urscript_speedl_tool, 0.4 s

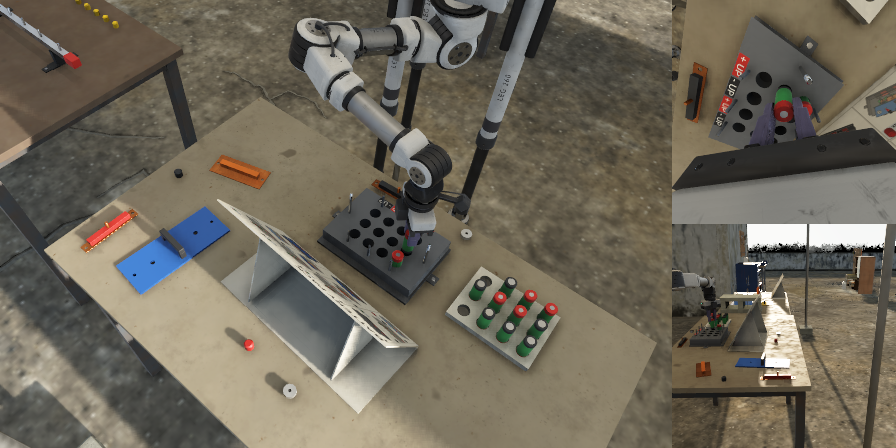R 195 933 646, 0 100 0, 9 0 -100, 25. Base. Camera 1839, 3 81 58, 100 -3 0

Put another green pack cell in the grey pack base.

speedl(in_tool([-0.002, 0.001, 0.025, 0.00, 0.00, 0.00]), a=5)
rq_move(255)
set_base([0.000, 0.000, 0.000])
